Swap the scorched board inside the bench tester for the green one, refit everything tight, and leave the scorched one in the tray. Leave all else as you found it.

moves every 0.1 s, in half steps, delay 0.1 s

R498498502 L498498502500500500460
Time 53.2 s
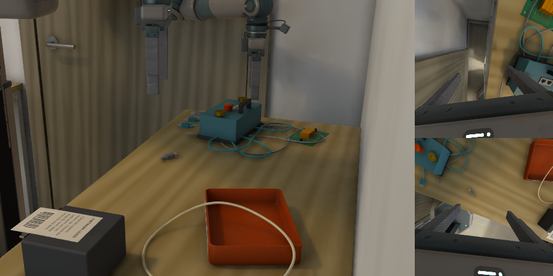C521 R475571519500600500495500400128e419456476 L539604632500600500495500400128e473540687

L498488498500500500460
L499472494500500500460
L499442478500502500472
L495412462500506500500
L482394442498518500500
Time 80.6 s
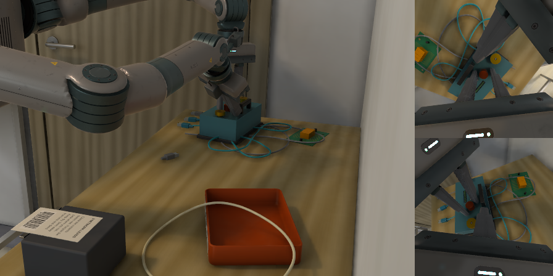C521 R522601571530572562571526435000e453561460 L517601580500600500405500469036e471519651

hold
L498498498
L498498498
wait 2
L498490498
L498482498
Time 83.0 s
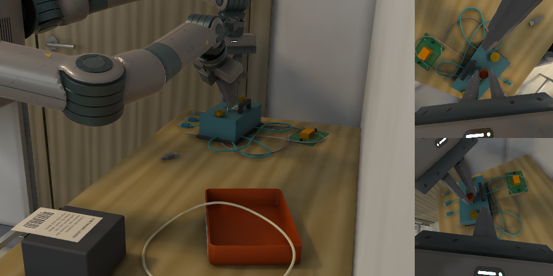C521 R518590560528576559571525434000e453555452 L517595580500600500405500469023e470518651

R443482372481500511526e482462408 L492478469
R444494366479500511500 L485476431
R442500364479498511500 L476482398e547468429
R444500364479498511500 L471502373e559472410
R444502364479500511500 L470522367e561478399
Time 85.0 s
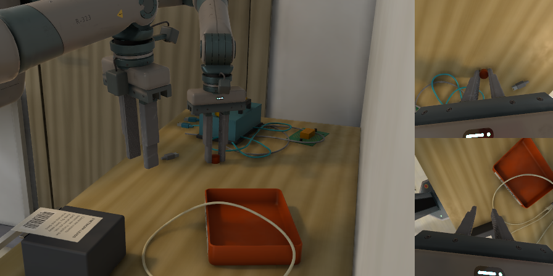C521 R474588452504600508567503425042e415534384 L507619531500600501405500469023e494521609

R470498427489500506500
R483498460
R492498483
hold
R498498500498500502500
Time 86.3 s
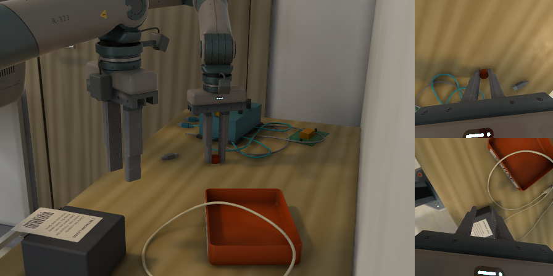C521 R468587437499600500567501425042e408532379 L507619531500600501405500469023e494521609

hold
L498502500500500500517
hold
hold
hold
L496494503
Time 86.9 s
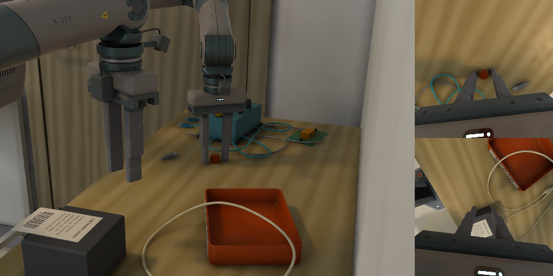C521 R469588437499600500567501425042e408533379 L508620531500600501405500469040e494522609

L496482503
L499466504
L501442520500508500500
L504424542500516500500
L505420570500528500500e469466573
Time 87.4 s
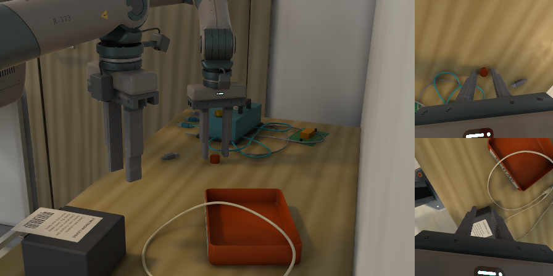C521 R468588437499600500567501425042e408532379 L508616532500600501405500470040e493519610

L506424594500536500500e460472592
L508430608500542500500e453478599
L509436614500544500500e449488600
L509448614500544500500e446498596
L509464612500542500500
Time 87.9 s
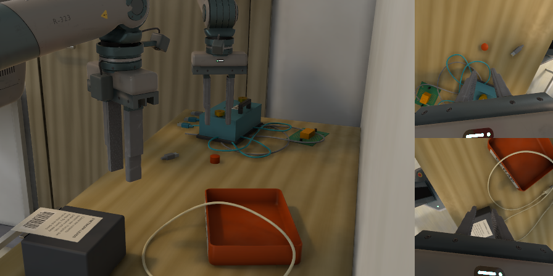C521 R468588438499600500567501425042e408532379 L509601548500600500400500491040e484513630

L508482592502534500500
L505494568502532500500
L503500538502556500500
L500500516502588500500e497506506
L499500504502614500500e502504500
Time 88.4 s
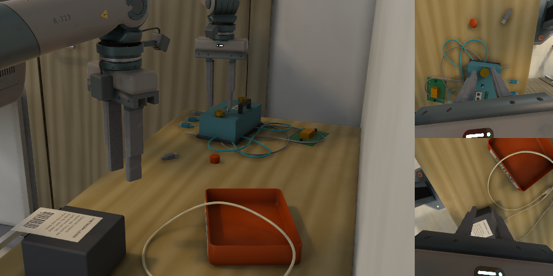C521 R468587438499600500567501425042e408532379 L511596568500600500403500524040e475516645

L498498500502624500500
L496498501500628500500
L496498501500628500500e505506493
L496498501500628500500
L498498498500628500500
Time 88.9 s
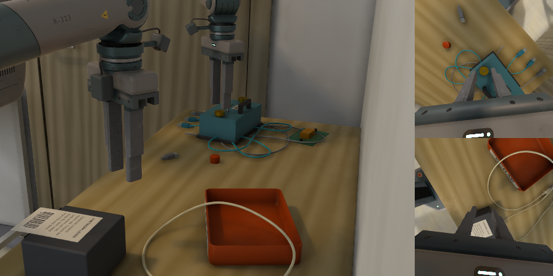C521 R468588438499600500567501425042e408532379 L511596569500600500456500590040e475518645

L498498498500628500500e505504493
L498498498500628500500
L498498498500630500500
L498498500500622500500e505504493
L498498500500588500500
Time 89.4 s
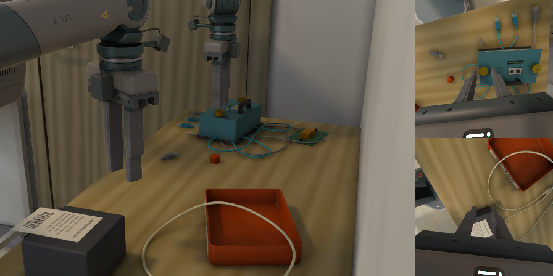C521 R468588438499600500567501425042e408532379 L511596569500600500546500589040e475519645

hold
hold
hold
hold
hold
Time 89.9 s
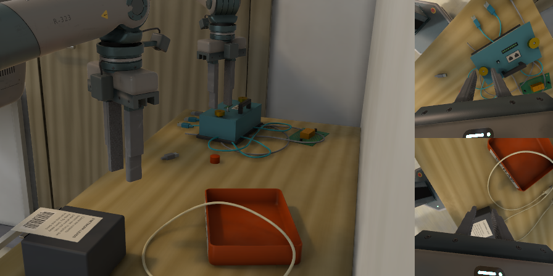C521 R468588438499600500567501425042e408532379 L511596569500600500576500565040e475519645

L496510501
L496522499500502500500
L496532499
L496530499
L496520501
L496510501
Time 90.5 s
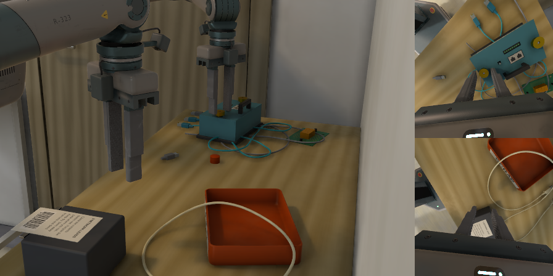C521 R469588438499600500567501425042e408532379 L511601569500600500576500565040e476521645

hold
L498498500500500500460
hold
hold
hold
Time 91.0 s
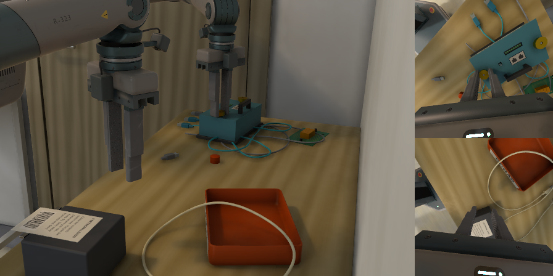C521 R468588438499600500567501425042e408532379 L511602569500600500576500565025e476521645

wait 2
L498498498500484500500
L498500498500470500500
L498502498500458500500
L498504498500454500500
L498504498500452500500
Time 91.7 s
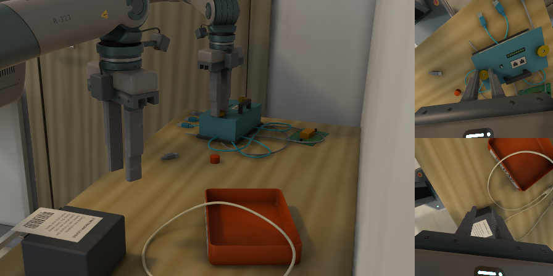C521 R468587438499600500567501425042e408532379 L511602569500600500567500574024e476522645

L498506500500454500500e505496491
L498506500500468500500
hold
hold
hold
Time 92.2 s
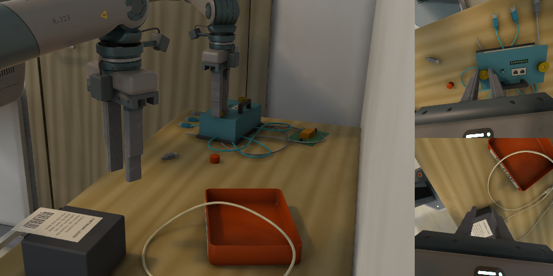C521 R468588437499600500567501425042e408532379 L511602569500600500545500590024e476521645

hold
L498506500500454500500
L498506500500410500500
L500506500500374500500e503500496
L500506500502364500500
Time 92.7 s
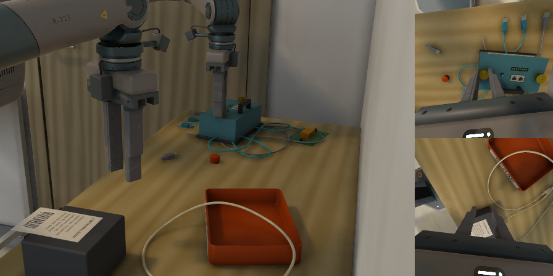C521 R468588437499600500567501425042e408533379 L511602569500600500525500597024e476521645

L500506500502360500500
L498504500502358500500e503496496
L498504500502358500500
L498504500502358500500e505492491
L498504500502360500500
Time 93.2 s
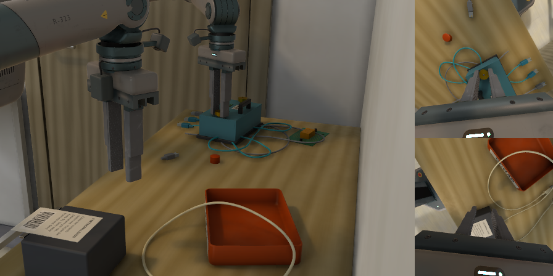C521 R468588437499600500567501425042e408532379 L511602569500600500432500573024e476520645

L498504500502360500500
L498504500500360500500e503492494
L498502500500358500500
L498502500500358500500
L496502501500358500500
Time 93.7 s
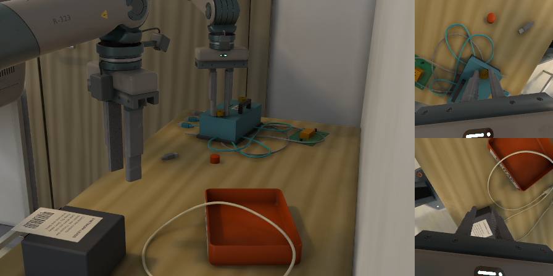C521 R468588438499600500567501425042e408532379 L511602569500600500404500471024e476519645

L496502501500360500500e505496491
L496502501500360500500
L496502501500360500500
L496502501500358500500e503494494
L496500501500358500500
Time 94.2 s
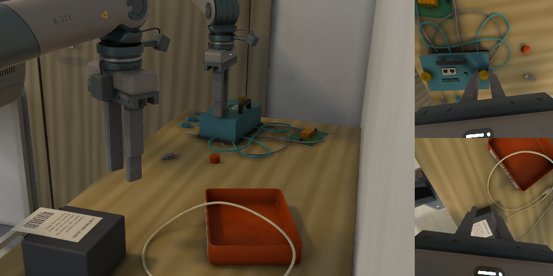C521 R468588438499600500567501425042e408532379 L511602569500600500474500403024e476518644

L496500501500358500500
L496500501500360500500e503494494
L496500501500360500500
L496500501500360500500
L496500499500360500500e503492494
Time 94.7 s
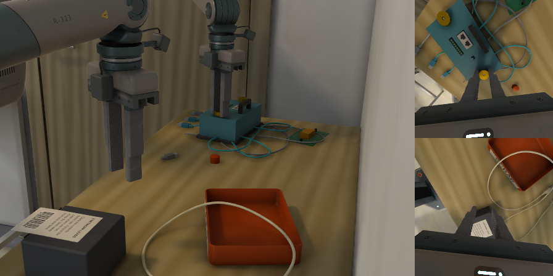C521 R468588438499600500567501425042e408532379 L511602569500600500569500428024e476516644

L496498499500360500500
L496498499500366500500
L498498498500404500500
L498498498500448500500
hold
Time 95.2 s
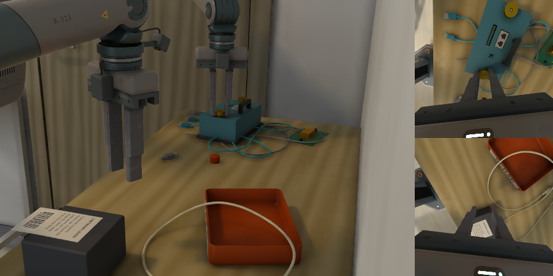C521 R469588438499600500567501425042e408532379 L511602569500600500600500509024e476515644

hold
hold
hold
L498498498500500500510
hold
hold
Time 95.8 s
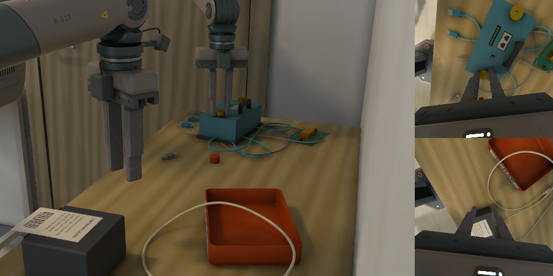C521 R468588438499600500567501425042e408532379 L511602569500600500599500513034e476516644

hold
L496498501500524500500
L496498501500566500500e503500496
L498498500500604500500
L498498500500626500500e503500496
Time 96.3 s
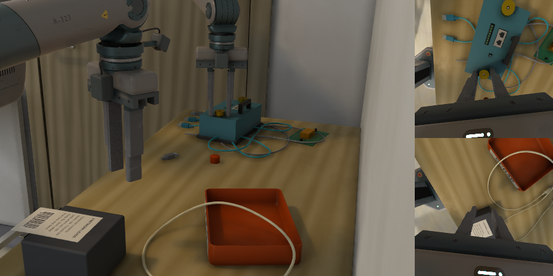C521 R468588438499600500567501425042e408532379 L511602569500600500600500500034e476516644

L498498500500632500500
L498498500500634500500
L498498500500634500500e504506497
L498498500500634500500
L498498500500636500500
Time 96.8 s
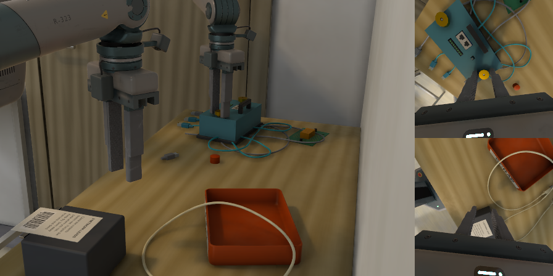C521 R468588438499600500567501425042e408532379 L511602569500600500559500419034e476517644

L498498498500636500500e505504493
L498498500500636500500
L498498500500634500500
L498498500500634500500e503502496
L496498501500634500500
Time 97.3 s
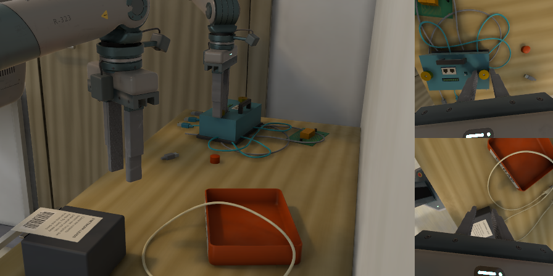C521 R468588437499600500567501425042e408532379 L511602569500600500457500410034e476518645

L498496498500636500500
L498498498500636500500
L498498500500636500500e505504493
L498498500500634500500
L496498501500634500500
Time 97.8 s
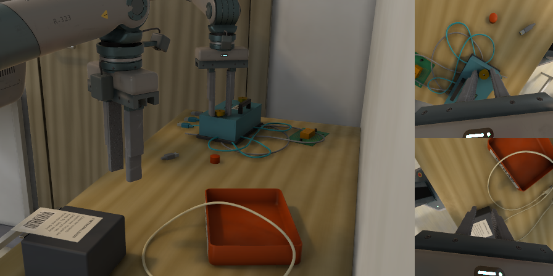C521 R469588438499600500567501425042e408532379 L511602569500600500401500486034e476519645

L496498499500634500500e504506497
L498498500500636500500
L498496498500636500500e503498496
L498498500500634500500
L498498498500634500500
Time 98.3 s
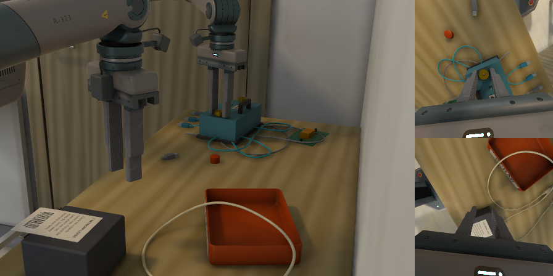C521 R468588438499600500567501425042e408532379 L511602569500600500434499575034e476520645

L498498500500634500500e502506500
L498498500500636500500
L498498500500636500500e503502496
L498498498500636500500
L498496498500612500500
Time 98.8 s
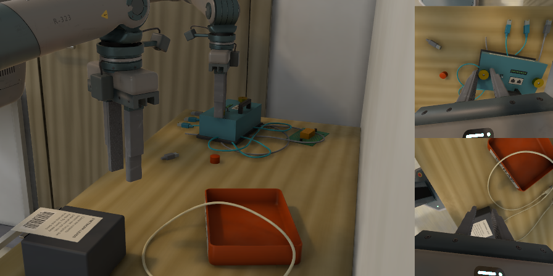C521 R468588438499600500567501425042e408532379 L511602569500600501525499597034e476521645

L498496498500570500500
L498498500
hold
L498498500500500500495
hold
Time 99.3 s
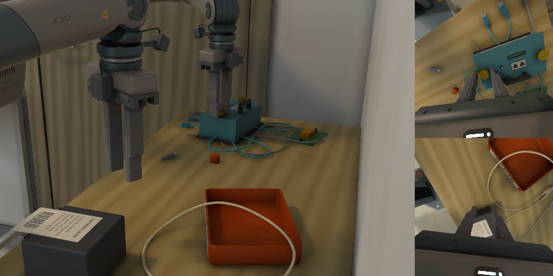C521 R468588438499600500567501425042e408532379 L511602569500600501561499579034e476522645

L498498500500500500495
hold
L498498500500500500495
hold
L498498500500500500495
L498498500500500500504
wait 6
L498498500500456500500e502494498
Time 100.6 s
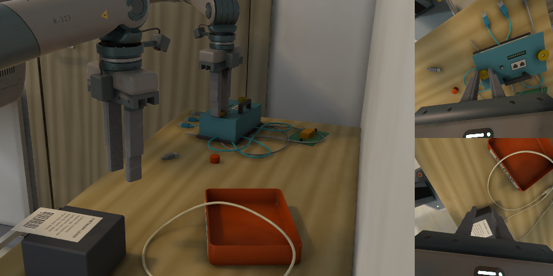C521 R468588437499600500567501425042e408532379 L511602569500600501561500579025e476522645

L498498500500412498500
L498498500500380498500
L498498500500370498500e503494494
L498498500500366498500
L498498500500366498500
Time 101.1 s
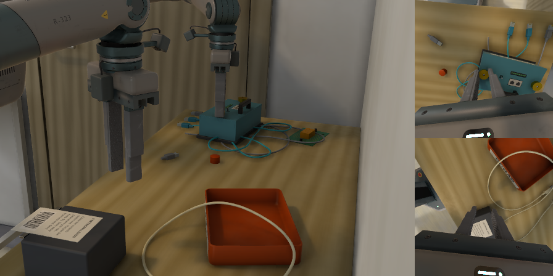C521 R468588438499600500567501425042e408532379 L511602569500600500499500600025e476521645

L498498502500364498500e501494496
L498498502500366498500
L498498502500364498500
L498496502500366498500e503496494
L498496502500366498500
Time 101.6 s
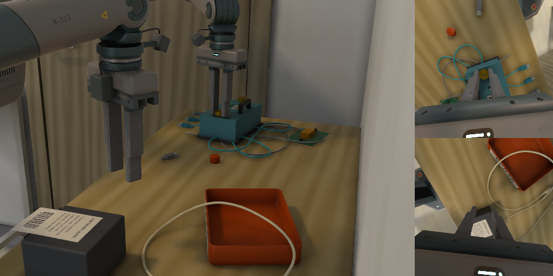C521 R468588437499600500567501425042e408532379 L511602569500600500416500554025e476520645

L498496502502366498500e503490494
L498496500502364500500
L498496500502364500500
L498496500500364500500e503492494
L498496500500366500500
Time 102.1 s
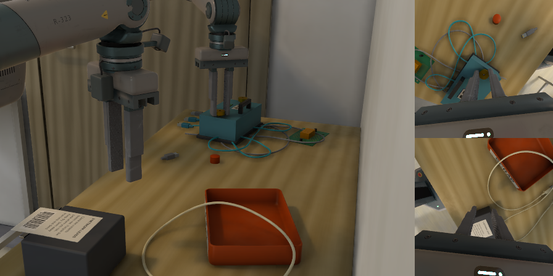C521 R468588438499600500567501425042e408532379 L511602569500600500408500461025e476519645

L498496500502366500500
L498496500502366500500e505492491
L498496500502364500500
L498496500500364500500
L498496500500364500500e503492494
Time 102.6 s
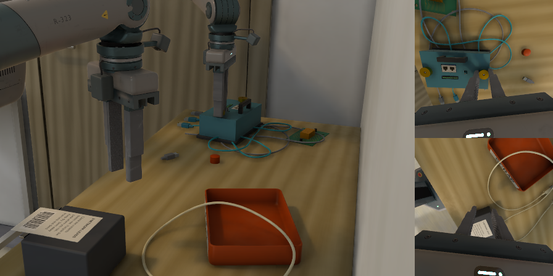C521 R469588438499600500567501425042e408532379 L511602569500600500472500404025e476518645

L498496500502366500500
L498496500502366500500
L498496500502366500500e503492494
L498496500502366500500
L498496500502364500500e505488489
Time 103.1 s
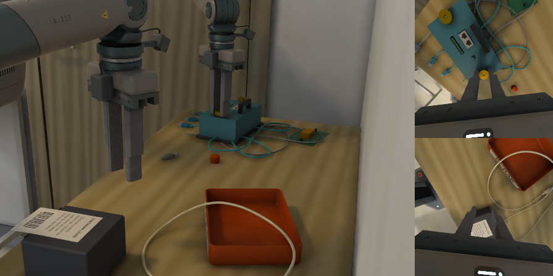C521 R468588438499600500567501425042e408532379 L511602569500600500571500430025e476517644

L498496500500364500500
L498496500500372500500
L498496500500410500500
L498496500500450500500
hold
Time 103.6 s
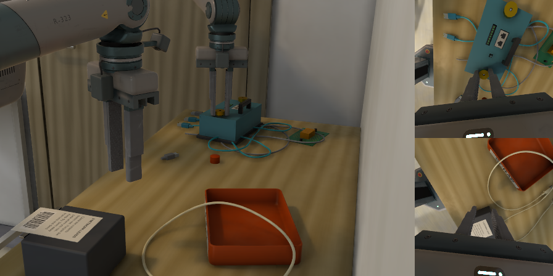C521 R468588438499600500567501425042e408532379 L511602569500600500600500508025e475515644

hold
hold
hold
L498496500500502500510
hold
hold
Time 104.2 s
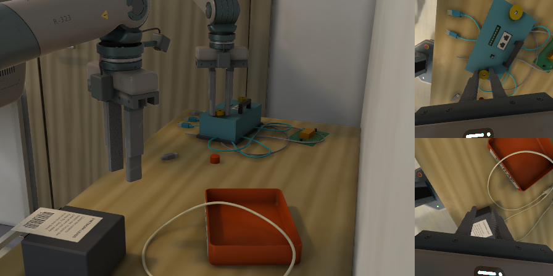C521 R468588438499600500567501425042e408532379 L511602569500600500599500512035e475515644

hold
L498498500500522500500e503494494
L498498500502564500500
L498498500502604500500
L496498499500626500500e504506497
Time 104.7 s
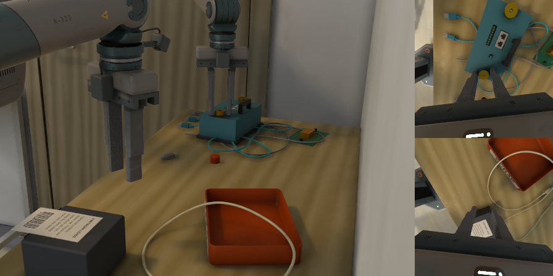C521 R469588438499600500567501425042e408532379 L511601569500600500600500499035e475515644

L496498499500632500500
L498498498500634500500
L498498500500634500500e504508497
L498498500500636500500
L498498500500636500500e503502496
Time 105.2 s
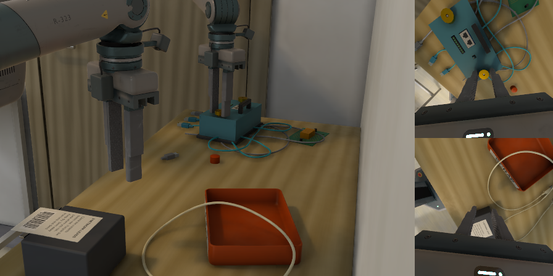C521 R468588438499600500567501425042e408532379 L511601569500600500566500425035e476517644

L498498500500636500500
L498498500500634500500
L498498500500634500500e503502496
L498498500502634500500
L498498500502636500500
